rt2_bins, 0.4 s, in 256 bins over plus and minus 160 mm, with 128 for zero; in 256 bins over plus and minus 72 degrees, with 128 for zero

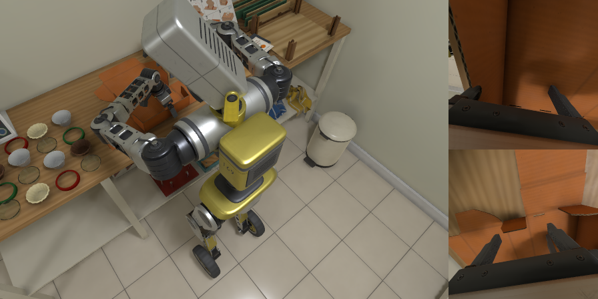R 591 -119 98, -1 11 -99, -100 -1 1, 95. L 462 -26 17, -1 -21 -98, 100 -2 -1, 109. Base. Camera -356 372 1007, 40 -37 -84, -66 -75 2

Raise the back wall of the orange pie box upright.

0 132 128 88 128 128 128 34 128 128 128 128 128 128 0 128 128 128
